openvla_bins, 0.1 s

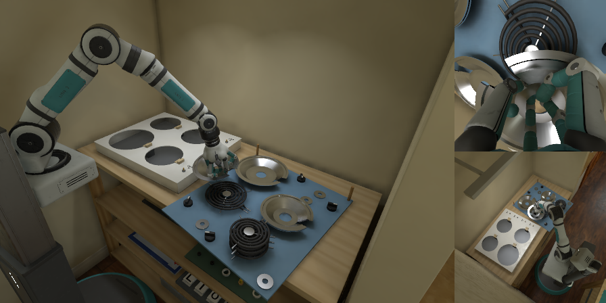R -23 90 1137, 22 82 53, -70 -24 67, 13, tips 0 -15 150, 25 -7 107, 4 13 147, -8 12 148, -25 -8 108. Base. Camera 761, 2 -86 -51

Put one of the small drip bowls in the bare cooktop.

110 120 138 126 125 130 0 128 128 128 128 128 128 128 128 128 128 128 128 128 128 128 128 128 128
